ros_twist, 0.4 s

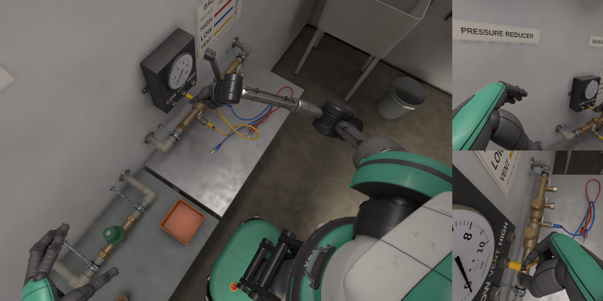R 585 -258 290, 63 41 -66, 0 -85 -53, 3, tips 15 34 124, 16 61 125, 7 43 69, -10 41 61, -21 40 56. L 459 224 488, 21 -73 -65, -91 9 -40, 96, tips 15 12 123, 21 -106 124, 4 -106 125, -13 -107 122, -28 -104 102. Base. Camera 273 119 990, 17 -37 -91, -83 -55 7

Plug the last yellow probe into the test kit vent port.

right_twist: {linear: {x: 0.000, y: 0.000, z: 0.000}, angular: {x: 0.00, y: 0.00, z: 0.00}}
right_gripper: {position: 0.013}
right_thumb: {thumb_x: 0.000, thumb_y: 0.001, thumb_z: -0.001}
right_index: {index_x: 0.001, index_y: 0.000, index_z: -0.001}
right_middle: {middle_x: 0.000, middle_y: -0.002, middle_z: 0.007}
right_ring: {ring_x: 0.000, ring_y: 0.000, ring_z: 0.000}
right_little: {little_x: -0.001, little_y: 0.000, little_z: 0.004}
left_twist: {linear: {x: 0.000, y: 0.000, z: 0.000}, angular: {x: 0.00, y: 0.00, z: 0.00}}
left_gripper: {position: 0.096}
left_thumb: {thumb_x: 0.000, thumb_y: 0.000, thumb_z: 0.000}
left_index: {index_x: 0.000, index_y: 0.000, index_z: 0.000}
left_middle: {middle_x: 0.000, middle_y: 0.000, middle_z: 0.000}
left_ring: {ring_x: 0.000, ring_y: 0.000, ring_z: 0.000}
left_little: {little_x: 0.000, little_y: 0.000, little_z: 0.000}
cmd_vel: {linear: {x: 0.000, y: 0.000}, angular: {z: 0.000}}
